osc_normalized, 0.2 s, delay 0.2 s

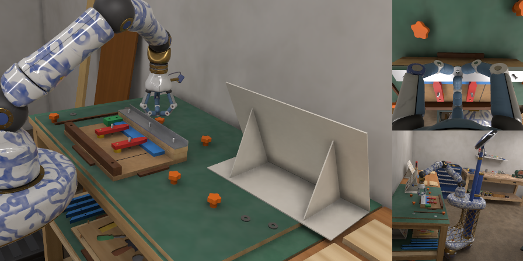R 571 139 100, 1 -1 -100, -49 -87 1, 17, tips 0 -17 132, 15 8 133, -14 8 133. Base. Camera -133 -915 593, 59 71 -39, 79 -61 8

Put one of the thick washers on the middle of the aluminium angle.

[-0.068, -0.006, -0.009, -0.001, -0.002, -0.026, 0.97, 0.000, 0.000, 0.000, 0.000, 0.000, 0.000, 0.000, 0.000, 0.000, 0.000, 0.000, 0.000]
